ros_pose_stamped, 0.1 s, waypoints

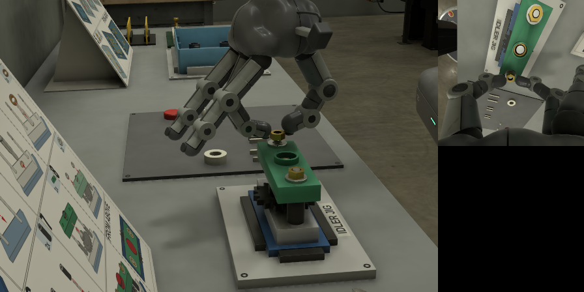R 395 254 972, 0 0 -100, 87 49 0, 16, tips 0 -21 158, 30 125 157, 0 19 160, -30 125 157. Camera 372 994 1231, 12 -93 -35, -99 -12 -2
pose: {position: {x: 0.3947, y: 0.2539, z: 0.9715}, orientation: {x: -0.507, y: -0.862, z: 0.000, w: 0.000}}
gripper: {position: 0.0160}
thumb: {thumb_x: 0.0000, thumb_y: -0.0208, thumb_z: 0.1580}
index: {index_x: 0.0303, index_y: 0.1247, index_z: 0.1567}
middle: {middle_x: 0.0000, middle_y: 0.0186, middle_z: 0.1603}
ring: {ring_x: -0.0303, ring_y: 0.1247, ring_z: 0.1569}

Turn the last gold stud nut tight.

pose: {position: {x: 0.3947, y: 0.2545, z: 0.9719}, orientation: {x: -0.561, y: -0.828, z: 0.000, w: 0.000}}
gripper: {position: 0.0000}
thumb: {thumb_x: 0.0000, thumb_y: -0.0172, thumb_z: 0.1582}
index: {index_x: 0.0303, index_y: 0.1248, index_z: 0.1566}
middle: {middle_x: 0.0000, middle_y: 0.0136, middle_z: 0.1603}
ring: {ring_x: -0.0303, ring_y: 0.1262, ring_z: 0.1561}
